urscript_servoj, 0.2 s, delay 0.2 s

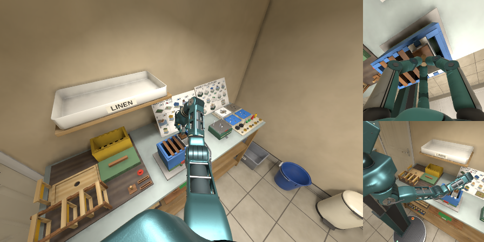R joints -52 58 55 37 -94 121, 394 508 1067, 0 2 -100, 50 -86 -2, 9, tips 0 -12 153, 12 7 152, -11 6 152. Torso joints 739. Base. Head 55 42. Camera 78 69 1641, 43 61 -67, 82 -57 0
servoj([-0.9018, 1.0194, 0.9610, 0.6540, -1.6441, 2.1066])
rq_move(240)
set_thumb([0.000, -0.012, 0.153])
set_index([0.012, 0.007, 0.152])
set_middle([-0.011, 0.006, 0.152])
set_torso([0.739])
set_base([0.000, 0.000, 0.0000])
set_head([0.9591, 0.7322])

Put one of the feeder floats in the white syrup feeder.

servoj([-0.9016, 0.9808, 0.9471, 0.6564, -1.6003, 2.0639])
rq_move(255)
set_thumb([0.000, -0.008, 0.150])
set_index([0.005, 0.002, 0.149])
set_middle([-0.005, 0.003, 0.149])
